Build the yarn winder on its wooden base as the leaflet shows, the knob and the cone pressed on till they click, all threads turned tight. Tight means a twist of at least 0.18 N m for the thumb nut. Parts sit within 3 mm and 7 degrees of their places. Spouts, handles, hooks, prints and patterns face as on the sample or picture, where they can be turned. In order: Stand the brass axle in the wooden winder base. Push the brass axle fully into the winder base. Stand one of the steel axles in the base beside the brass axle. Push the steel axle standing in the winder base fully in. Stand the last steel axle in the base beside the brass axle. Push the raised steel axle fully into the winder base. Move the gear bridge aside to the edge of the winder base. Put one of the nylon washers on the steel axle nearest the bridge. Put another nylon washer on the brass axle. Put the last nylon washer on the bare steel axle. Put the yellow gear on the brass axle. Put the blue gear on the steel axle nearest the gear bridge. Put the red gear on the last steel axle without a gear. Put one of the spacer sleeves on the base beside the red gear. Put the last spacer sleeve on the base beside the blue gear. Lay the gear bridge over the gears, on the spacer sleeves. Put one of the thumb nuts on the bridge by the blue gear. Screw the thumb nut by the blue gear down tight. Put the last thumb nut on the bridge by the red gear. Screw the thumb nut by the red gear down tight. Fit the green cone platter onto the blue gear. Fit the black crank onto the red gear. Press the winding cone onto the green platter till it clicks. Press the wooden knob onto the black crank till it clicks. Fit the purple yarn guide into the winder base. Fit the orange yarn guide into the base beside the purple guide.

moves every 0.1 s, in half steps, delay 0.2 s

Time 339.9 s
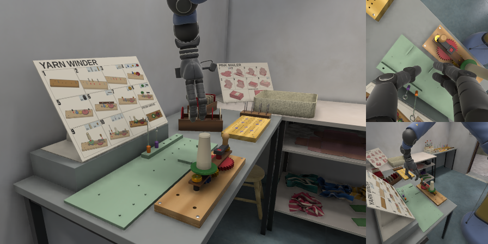C517 R509556441513599497518495402027t500475676i515524678m485524678e579416382

R487496501502460499500e484510508
R487498501502462499500e483506505
R486496501502462499500e492516512
R486496501502460499500e494514511
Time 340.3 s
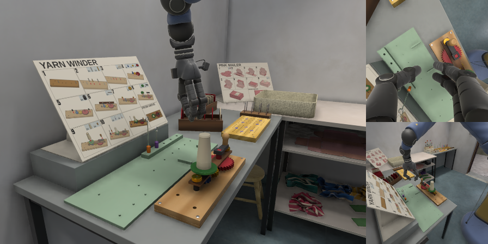C517 R506556442514599502545495411027t500475676i515524678m485524678e577417383

R488496502504460499500e491508505
R488494502504460499500e500514511
R487496501502464499500e506518515
R494498500501478502500
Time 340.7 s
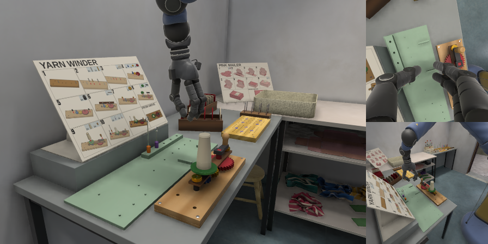C517 R503556443514599507569495428027t500475676i515524678m485524678e576417383

hold
R500496496500498500500
hold
hold
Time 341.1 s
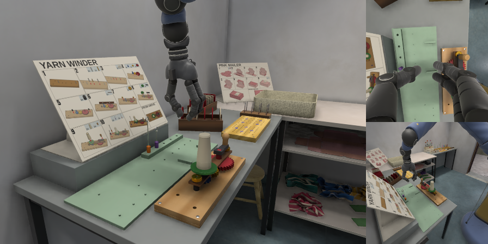C517 R501556444512599510581496441027t500475676i515524678m485524678e577419385

R496496500502484499500
R490496502502468499500
R487496501503462501500
R488496502503460501500
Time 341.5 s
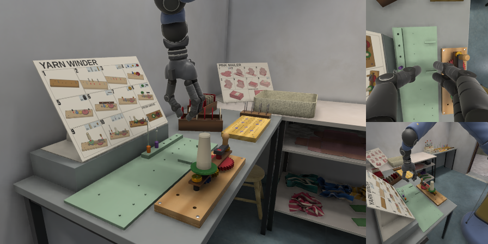C517 R500556444512599511583496445027t500475676i515524678m485524678e576418384

R488496502503460501500e511518513
R486496503503460501500e518526519
R486498503503460501500e511518513
R486496501503460501500
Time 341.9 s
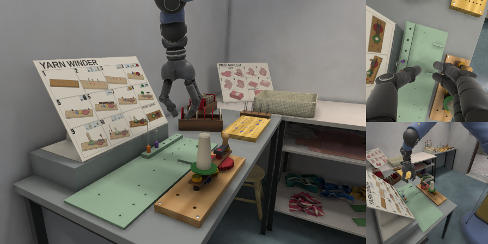C517 R497556445509598515596496471027t500475676i515524678m485524678e577417383

R486494501503460501500
R486496501503462501500
R488498502503462501500
R488498502503460501500
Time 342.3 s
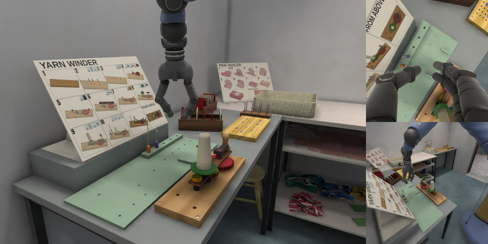C517 R494556446503598518600497500027t500475676i515524678m485524678e579418384

R486496503503460503500
R486496503503460503500
R486498503501460502500
R484498504501462502500
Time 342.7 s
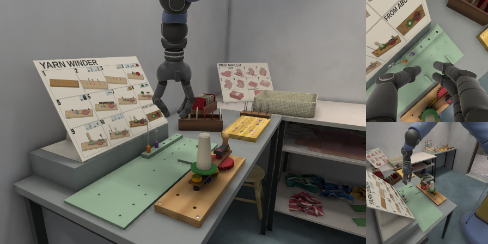C517 R491556448497598520596497529027t500475676i515524678m485524678e580417383

R483498505501462504500
R484500504503460503500
R487500505503460501500
R484502504501462502500
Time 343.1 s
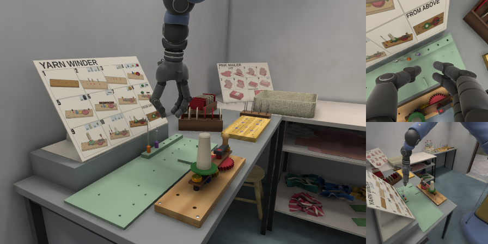C517 R487557449490598519583498555027t500475676i515524678m485524678e581417383

R483502505501460504500
R483504507501460504500
R483506507501462504500
R483510505501462502500
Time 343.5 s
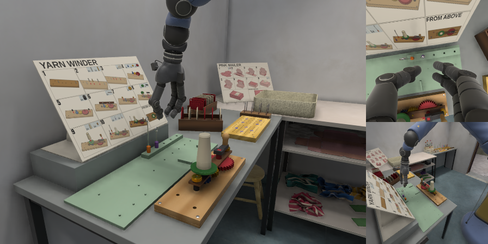C517 R483558450484597516564498577027t500475676i515524678m485524678e580417383

R484516504501460502500
R487518505500460504500
R492522501500466504500
R496522500501474502500
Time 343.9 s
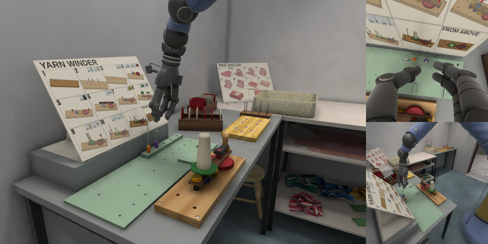C517 R479561452479597511539498592027t500475676i515524678m485524678e577419384

R499512498501486502500
hold
R503496497
R501496497
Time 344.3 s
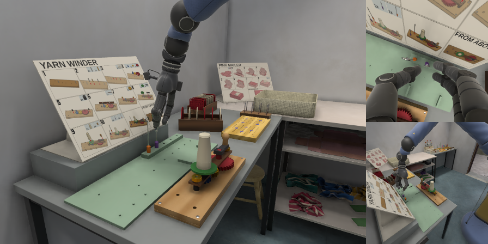C517 R477566453476597506520499598027t500475676i515524678m485524678e576422386

R499500498
R495516498
R492538497501500497500
R494558496
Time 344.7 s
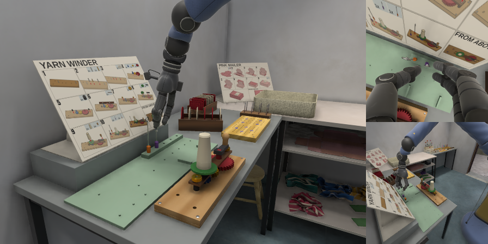C517 R477566453475597506520499598027t500475676i515524678m485524678e576422387

R498566494
R502556495
R503538497
R501516497
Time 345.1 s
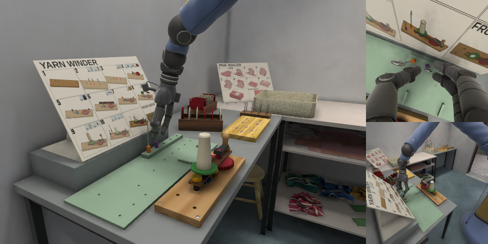C517 R476578452477597506520498598027t500475676i515524678m485524678e571427390

hold
hold
R501496497
R501498497
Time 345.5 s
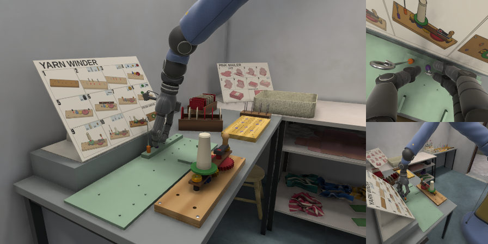C517 R476583452477597507520498598027t500475676i515524678m485524678e570430392

R501504497
R501508497
R501510497
R501508497
R501504497
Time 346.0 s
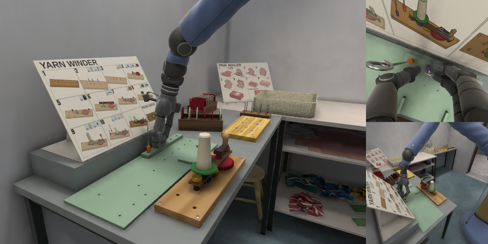C517 R476585452477597507520498598027t500475676i515524678m485524678e570431393

hold
Rt500504500i500496500m500496500
Ri500495500m500495500
Rt500504500i500495500
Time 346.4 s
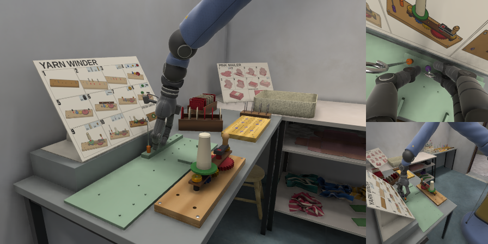C517 R476586452476597507520498598026t500475676i515524678m485524678e570432393

Rt500504500i500495500m500495500
Rt500504500i500495500m500496500
Rt500504500i500495500m500496500
Rt500504500i500495500m500496500
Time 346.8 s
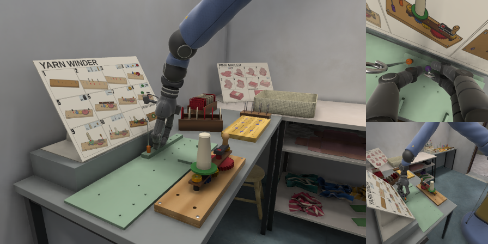C517 R476586453477597507520498598015t500480676i515518678m485518678e569432393

Rt500504500i500495500m500496500
Rt500499500i500499499m500496500
Rt500499500i500500499m500496500
Rm500496500
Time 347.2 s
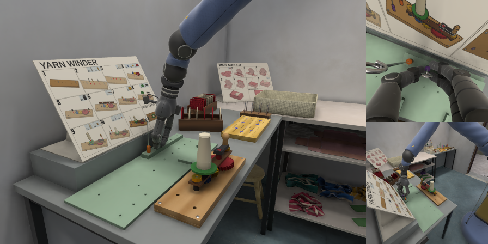C517 R476586452477597507520498598007t500484677i515514679m485514678e570432393

Rm500496500
Rm500496500
Rt500502500i500499500m500500499
Rt500506498i500496499m500498499
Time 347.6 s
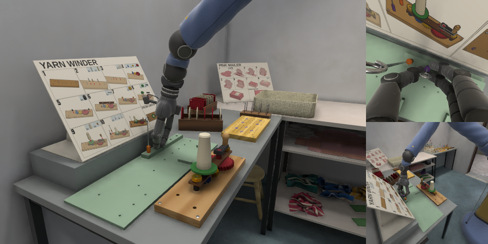C517 R476586452476597507520498598006t500483677i515514678m485509678e570432393

Rt500507497i500494498m500497498
Rt500503499i500496499m500499500
Rt500503499i500495498
hold
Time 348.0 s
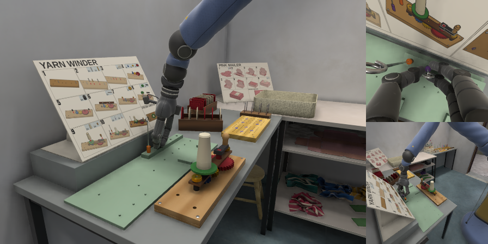C517 R476586452476597507520498598002t500486676i515514678m485507676e570432393

Rm500499500
hold
Rt500504499
Ri500494498
Rm500499500
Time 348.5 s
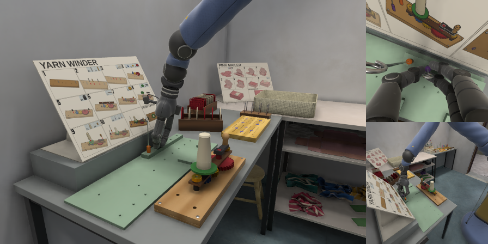C517 R476586452476597507520498598002t500486676i515514678m485507677e570432393

Ri500493498
R501494497t500505498
R501484497m500499499
R500474496i500492497m500498499
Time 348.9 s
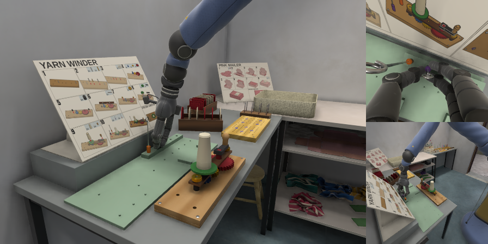C517 R476586452476597507520498598001t500486676i515514678m485506677e570432393

R502460493503508501500t500506498
R504454488502518499500
R507452478500528500500
R510456470500534500500i500491497m500499500e526488494
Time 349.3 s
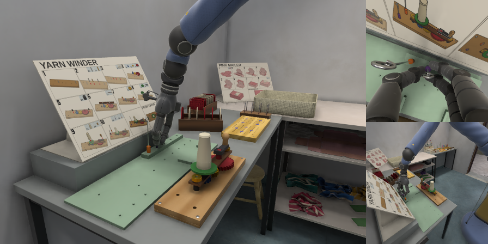C517 R476582452476597508522498598000t500486676i515513678m485504676e571429392

R512464465500538500500t500507497i500490496m500498499
R513472463497540499500t500508497i500489496
R511476463497540499500m500498499
R510478464500540500500
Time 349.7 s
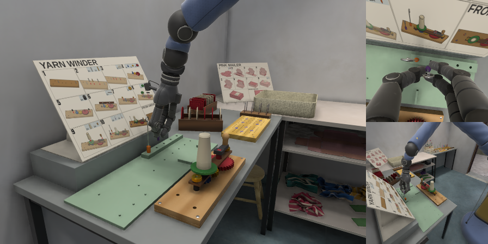C517 R478573447478597513544498590000t500487676i515513678m485503676e577425389

R511482463499538498500
R512486465499538498500
R510486466500538500500
R510488466500538500500
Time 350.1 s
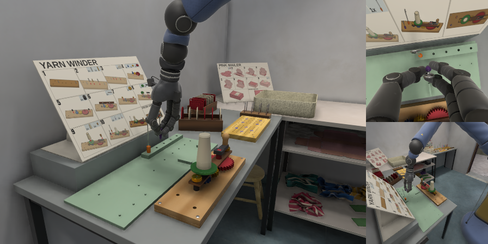C517 R481570440483597518568498573000t500487676i515513678m485502675e580422387

R510488466499538498500
R511488468499538498500
R511488468500538500500
R511488468500540500500
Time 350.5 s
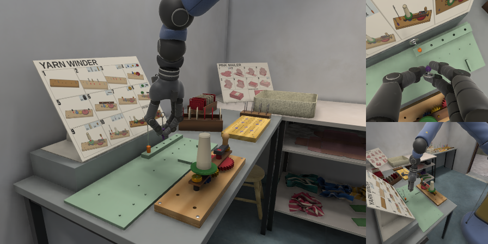C517 R483568433489597522586498551000t500487676i515513678m485502675e579419385

R510488470500540500500
R508490471499538498500
R508490471499538498500e498524518
R508488471500538500500e507532523
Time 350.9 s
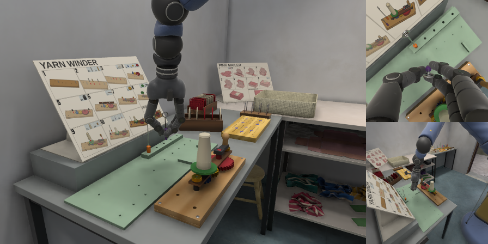C517 R485566427495597525597499524000t500487676i515513678m485502675e578418384

R511490474500538500500i500488495
R509488473500538500500
R507488469500540500500
R508490471499540498500
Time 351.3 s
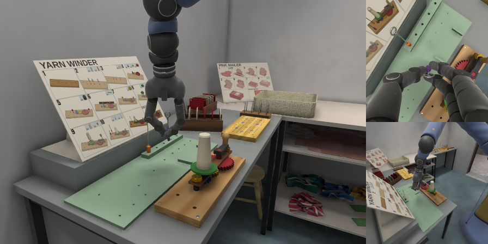C517 R487564422502597525600499496000t500487676i515513678m485502675e578420386

R510492475499538498500
R510490475500538500500
R510490475500538500500
R510488475500538500500
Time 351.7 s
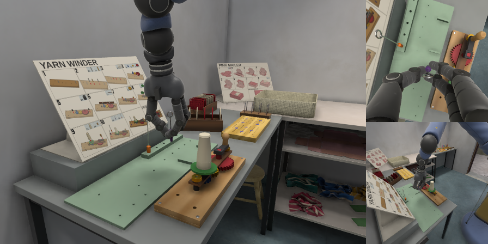C517 R489563416509597523595499468000t500487676i515513678m485502675e574419385

R507488474500540500500
R507490474500538500500
R510492475500538500500
R510490475500538500500
